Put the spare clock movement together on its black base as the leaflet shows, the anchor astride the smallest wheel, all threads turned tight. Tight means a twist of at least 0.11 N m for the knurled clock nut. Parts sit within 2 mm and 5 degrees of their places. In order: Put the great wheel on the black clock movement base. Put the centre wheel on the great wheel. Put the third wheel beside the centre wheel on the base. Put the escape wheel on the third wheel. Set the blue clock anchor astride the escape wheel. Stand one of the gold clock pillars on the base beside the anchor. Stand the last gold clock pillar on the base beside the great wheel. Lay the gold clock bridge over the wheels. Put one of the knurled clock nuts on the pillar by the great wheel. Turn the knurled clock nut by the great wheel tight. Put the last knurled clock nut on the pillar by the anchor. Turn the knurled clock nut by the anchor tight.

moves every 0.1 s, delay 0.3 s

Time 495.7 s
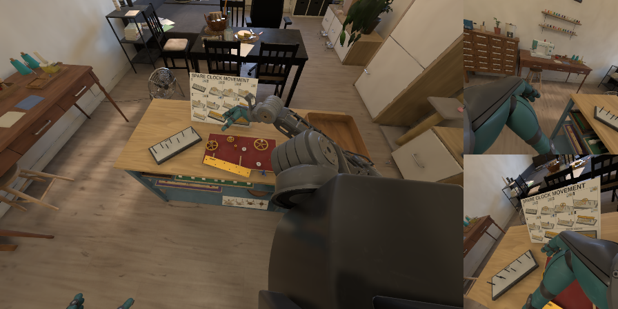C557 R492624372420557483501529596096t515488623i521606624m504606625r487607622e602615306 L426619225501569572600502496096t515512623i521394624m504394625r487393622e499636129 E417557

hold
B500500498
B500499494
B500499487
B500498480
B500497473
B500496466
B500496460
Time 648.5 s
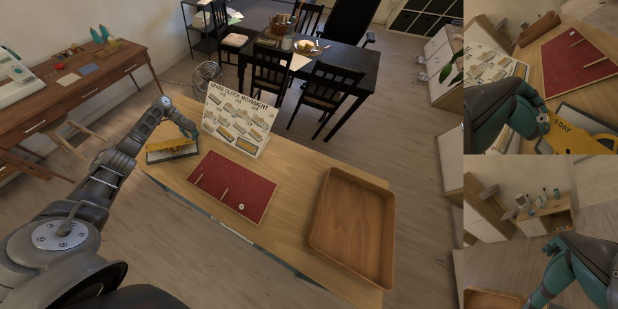C559 R626623171525557578582529451096t515488623i521606624m504606625r487607622e513615109 L442672385500600500403500525017t515469624i524439625m506436625r490457556e405613309 E536559

L501502502500467500500t500501500i500499500m500498500
L500502501500455500500t500503500i500496500m500496500
L500501500500449500500t500505500i500493500m500494500r500500501
L501500499500449500500t501505500i499493500r500501505e476516463
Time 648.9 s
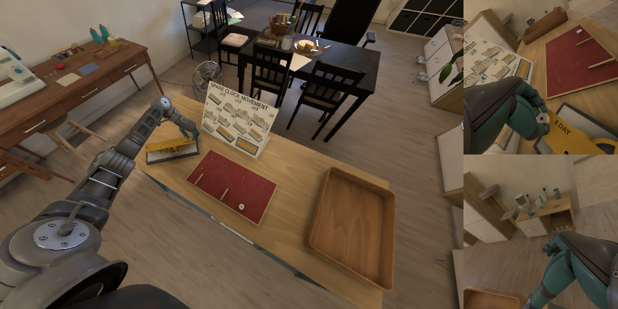C559 R626623171525557578582529451096t515488623i521606624m504606625r487607622e513615109 L442672385500600499401500514019t515471624i524438625m506436625r490457556e402614307 E536559

L501499500501450500500m500498500r500503506e490522466
L501500500501450499500t500501500i500498500r500502507
L501500500501449500500r500501505e509523476
L500499500500448500500
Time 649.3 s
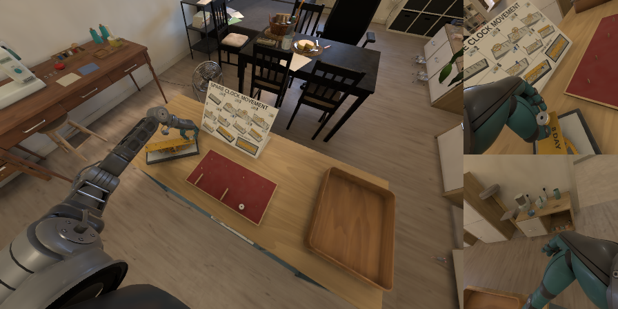C559 R626623171525557578582529451096t515488623i521606624m504606625r487607622e513615109 L442672386499600499413499450030t515476624i524431626m506430625r490458558e390620293 E536559

L501500501500447500500r500500502
L501500501500447501500
L502500501500447501500
L502499501500446501500
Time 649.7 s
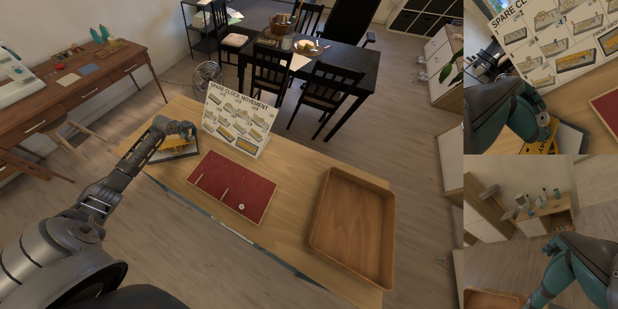C559 R626624171525557578582529451096t515488623i521606624m504606625r487607622e513615109 L442672386500600499467499406032t515477624i524429626m506430625r490460565e393630283 E536559

L502500500500446501500
L501500500499447501500
L501501500499447501500
L501500500499447501500e549486529
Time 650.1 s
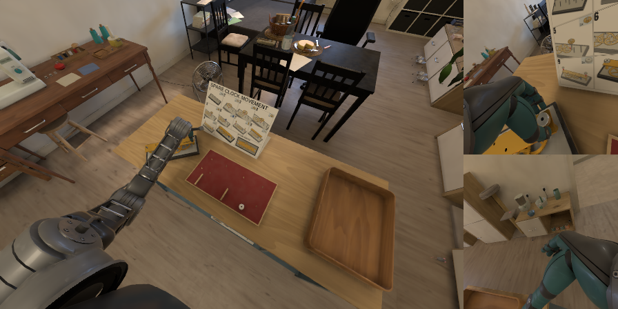C559 R626624171525557578582529451096t515488623i521606624m504606625r487607622e513615109 L442672386501600500540500408032t515477624i524429626m506430625r490460566e411638282 E536559

L502500500499447501500
L501499500499449501500
L502499499499464501500
L503500499498484501500
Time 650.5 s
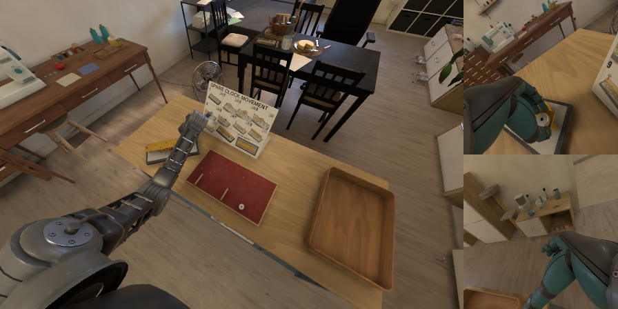C559 R626624171526557578582529451096t515488623i521606624m504606625r487607622e513615109 L442673386501600501592499461032t515477624i524429626m506430625r490460566e432637291 E536559

hold
L500500499
Lt500497500i500504500m500504500
L500500500500502500500t500495500i500506500m500505500
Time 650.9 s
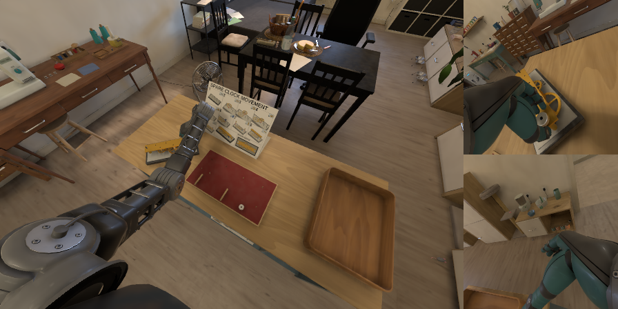C559 R626623171525557578582529451096t515488623i521606624m504606625r487607622e513615109 L442672386500600500599500510032t515477624i524429626m506430625r490460566e444629300 E536559

L499500499500503500500i500506500m500505500
L499500499500505500500t500496500i500506500m500505500
L500500500500506500500t500496500i500506500m500499500
L500500500500511500500t500501500m500499500
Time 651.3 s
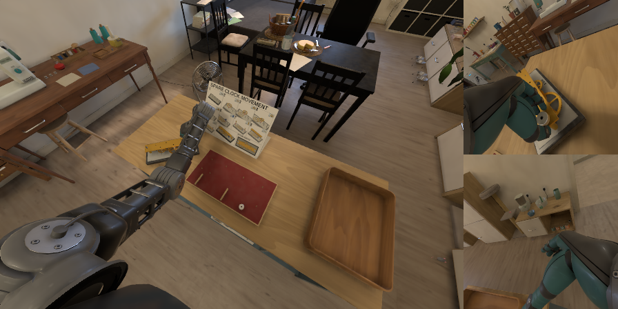C559 R626623171525557578582529451096t515488623i521606624m504606625r487607622e513615109 L442672386500600500600500509026t515474624i524433626m506433625r490460566e444629300 E536559

L500500500500516500500t500495499i499503499m500504499r500500499
L500501499500530500500t501489497i498505498m500508498r500500497
L501501500500546499500t501490497m500506498e460521473
L500501499500556499500t501489497i499505498r500500497
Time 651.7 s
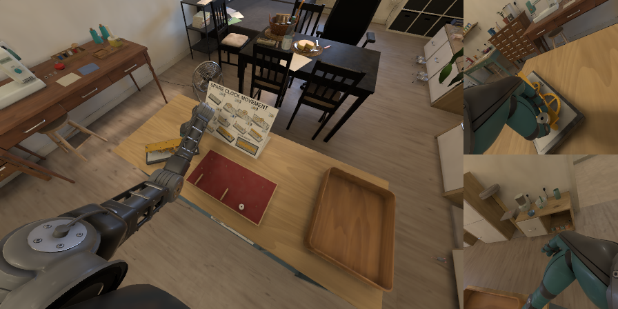C559 R626623172525557578582529451096t515488623i521606624m504606625r487607622e513615109 L442672386500600500600500497021t515472624i525438626m506434626r490460566e440632297 E536559

L500501499500558500500t501488497i499507498m499506498r500500497
L500501499500557500500t500486496m499507498r500500497e443503476
L500501499500557499500t500485495i499508497m500507497r500500497
L499501499500558499500r500499497
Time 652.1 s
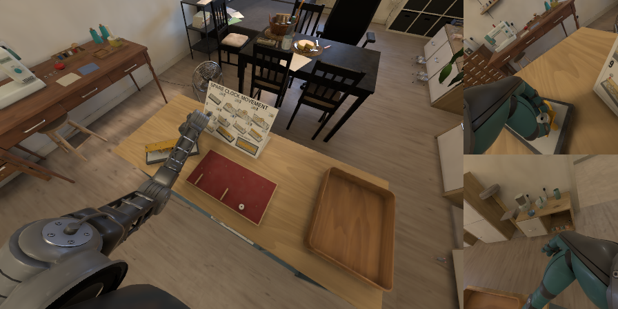C559 R626623171525557578582529451096t515488623i521606624m504606625r487607622e513615109 L442672386500600500584500445018t516471624i523438626m507436625r490460563e427638289 E536559

L499501499500558499500r500499497
L499501500500556499500
L498501500499554499500
L498501500499552498500m499508497r500499499
